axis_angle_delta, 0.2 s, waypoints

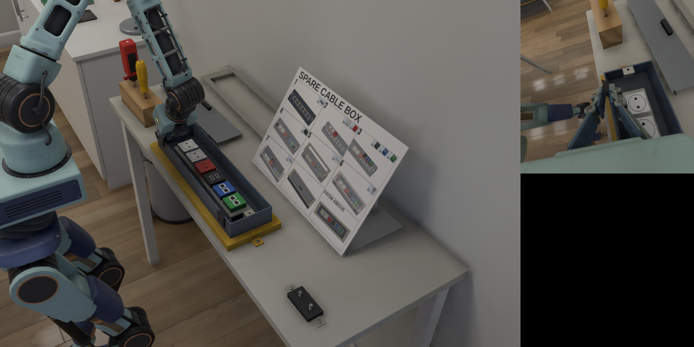R 366 106 90, -3 62 -78, 100 3 -1, 11. Base. Camera -25 -1100 974, 39 67 -64, 87 -50 0

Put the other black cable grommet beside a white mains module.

position: 0.0 0.0 -1.9; rotation: -0.34 -0.63 -0.70 0.7; gripper: 0.0
base: 0.0 0.0 0.0
